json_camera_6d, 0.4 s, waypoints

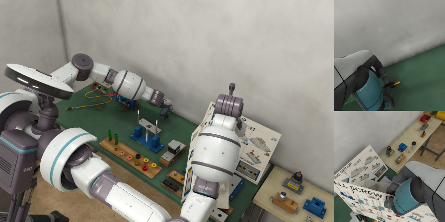R 224 74 1301, -40 21 89, 83 50 25, 0, tips 21 49 153, 29 65 153, 5 67 154. L -10 37 2039, -5 77 64, -39 57 -72, 0, tips 23 -44 132, 28 -70 135, 9 -56 79. Base. Camera 2150, 6 -77 -63
{"right": {"position": [0.224, 0.074, 1.301], "rotation": [0.394, -0.841, 0.371, 0.829, 0.500, 0.252], "gripper": 0.000, "thumb": [0.021, 0.049, 0.153], "index": [0.029, 0.065, 0.153], "middle": [0.005, 0.067, 0.154]}, "left": {"position": [-0.010, 0.037, 2.039], "rotation": [0.921, 0.279, -0.270, -0.386, 0.573, -0.723], "gripper": 0.000, "thumb": [0.023, -0.044, 0.132], "index": [0.028, -0.070, 0.135], "middle": [0.009, -0.056, 0.079]}, "base": [0.000, 0.000, 0.000]}

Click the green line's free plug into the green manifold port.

{"right": {"position": [0.223, 0.073, 1.299], "rotation": [0.395, -0.841, 0.371, 0.828, 0.500, 0.253], "gripper": 0.000, "thumb": [0.025, 0.091, 0.130], "index": [0.029, 0.039, 0.139], "middle": [0.007, 0.052, 0.146]}, "left": {"position": [-0.097, -0.008, 1.997], "rotation": [0.921, 0.279, -0.270, -0.385, 0.569, -0.726], "gripper": 0.000, "thumb": [0.027, -0.064, 0.121], "index": [0.032, -0.051, 0.122], "middle": [0.009, -0.056, 0.078]}, "base": [0.000, 0.000, 0.000]}
